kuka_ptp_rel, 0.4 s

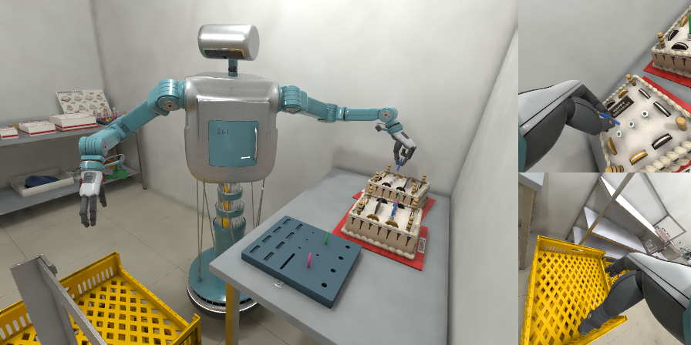R joints -37 45 37 123 54 -57 2, 325 -465 34, 0 0 -100, 100 0 0, 96, tips 15 -12 123, 21 106 124, 4 106 125. L joints 123 128 -102 89 76 -61 -3, 214 737 147, 0 0 -100, -82 -58 0, 0, tips 15 -38 124, 16 -55 126, 7 -45 62. Torso joints 315. Base. Camera 1135 -107 506, -90 20 -38, 19 98 5

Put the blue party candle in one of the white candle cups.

R: PTP_REL {A1 -0.02, A2 0.00, A3 0.04, A4 0.05, A5 0.01, A6 -0.03, A7 0.02}
L: PTP_REL {A1 2.01, A2 -0.39, A3 -3.31, A4 -6.97, A5 3.08, A6 3.01, A7 -7.18}
